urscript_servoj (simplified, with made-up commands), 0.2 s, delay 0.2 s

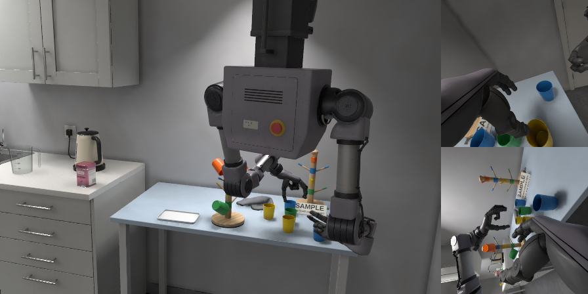R joints -12 4 88 102 -71 22, 331 -34 970, -17 90 40, 80 36 -47, 72, tips 15 3 125, 24 90 125, 5 90 125, -11 40 66, -27 37 59. L joints 8 -5 100 35 -81 -46, 491 108 963, 2 -23 -97, -62 76 -19, 74, tips 15 -2 125, 25 -91 126, 5 -91 125, -11 -40 66, -27 -38 60. Torso joints 616. Base. Camera -1112 -526 1568, 82 53 -22, 55 -83 3
right: servoj([-0.2165, 0.0742, 1.5329, 1.7788, -1.2380, 0.3855])
right: rq_move(63)
right: set_thumb([0.015, 0.003, 0.125])
right: set_index([0.024, 0.090, 0.125])
right: set_middle([0.005, 0.090, 0.125])
right: set_ring([-0.011, 0.040, 0.066])
right: set_little([-0.027, 0.037, 0.059])
left: servoj([0.1457, -0.0924, 1.7408, 0.6150, -1.4167, -0.8052])
left: rq_move(58)
left: set_thumb([0.015, -0.002, 0.125])
left: set_index([0.025, -0.091, 0.126])
left: set_middle([0.005, -0.091, 0.125])
left: set_ring([-0.011, -0.040, 0.066])
left: set_little([-0.027, -0.038, 0.060])
set_torso([0.616])
set_base([0.000, 0.000, 0.0000])

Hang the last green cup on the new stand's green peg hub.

right: servoj([-0.2244, 0.0793, 1.5147, 1.8055, -1.2111, 0.3378])
right: rq_move(62)
right: set_index([0.025, 0.090, 0.125])
right: set_little([-0.027, 0.037, 0.060])
left: servoj([0.3639, 0.0186, 1.3302, 0.6505, -1.2690, -0.4956])
left: rq_move(57)
left: set_ring([-0.012, -0.040, 0.065])
left: set_little([-0.027, -0.038, 0.059])
